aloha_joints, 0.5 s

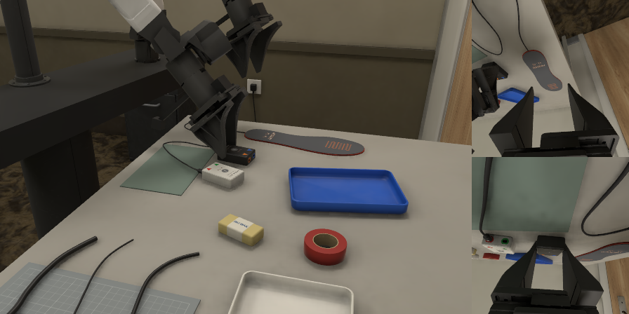R joints 47 44 97 5 118 36, 448 30 778, 68 3 -73, -4 100 1, 41. L joints 14 4 123 21 92 5, 411 215 890, 52 -9 -85, 16 99 -1, 56. Camera 816 -656 1129, -41 81 -43, 89 45 0
[0.246, 0.074, 2.155, 0.359, 1.607, 0.083, 0.74, 0.819, 0.773, 1.698, 0.079, 2.066, 0.624, 0.55]

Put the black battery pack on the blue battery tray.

[0.246, 0.074, 2.155, 0.359, 1.607, 0.083, 0.74, 0.769, 0.730, 1.624, 0.183, 2.003, 0.526, 0.42]
